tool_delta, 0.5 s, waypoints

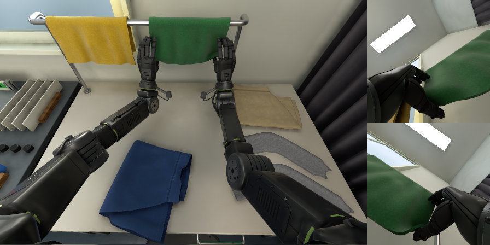R 122 331 581, -16 -30 94, 5 -96 -29, 75, tips 12 -4 104, 18 83 106, 3 84 105, -10 85 102, -23 84 88. L -102 329 582, 17 -29 94, 5 96 28, 74, tips 12 4 104, 18 -82 106, 3 -84 105, -10 -84 102, -24 -76 90. Base. Head 0 53. Camera 1392, 0 80 60, 100 0 0

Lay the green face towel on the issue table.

R501489497500500500483t500508500i500491499m500490500r500492500l500498501 L501512498500500500486t500490500i500497499m500510500r500509500l500514501 B500500500
